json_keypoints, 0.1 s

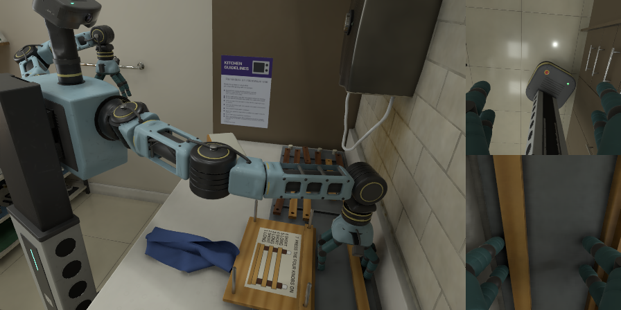R 228 -758 23, 0 0 -100, -42 91 0, 84, tips 19 -50 131, 19 50 131, -19 50 131, -19 -50 131. L 322 260 222, 0 0 -100, 48 -88 0, 112, tips 19 66 131, 19 -66 131, -19 -66 131, -19 66 131. Base. Camera -357 -864 563, 72 53 -45, 61 -80 2
{"right": {"points": [227.5, -758.1, 142.5, 249.6, -805.1, 22.5, 205.7, -710.4, 22.6], "thumb": [18.7, -50.3, 130.9], "index": [18.6, 50.3, 131.2], "middle": [-18.6, 50.3, 131.1], "ring": [-18.6, -50.2, 131.2]}, "left": {"points": [322.9, 259.6, 341.7, 353.9, 201.8, 221.6, 290.9, 317.4, 221.9], "thumb": [18.5, 66.1, 131.0], "index": [18.6, -66.1, 131.1], "middle": [-18.6, -66.1, 131.1], "ring": [-18.6, 66.1, 131.0]}, "base": [0.0, 0.0, 0.000]}

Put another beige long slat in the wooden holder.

{"right": {"points": [227.6, -758.4, 142.0, 245.4, -795.9, 21.9, 210.2, -720.1, 22.1], "thumb": [18.7, -37.3, 130.9], "index": [18.6, 38.3, 131.2], "middle": [-18.6, 38.3, 131.1], "ring": [-18.6, -38.2, 131.2]}, "left": {"points": [322.9, 259.3, 341.8, 353.9, 201.4, 221.7, 291.0, 317.1, 221.9]}, "base": [0.0, -0.1, 0.000]}
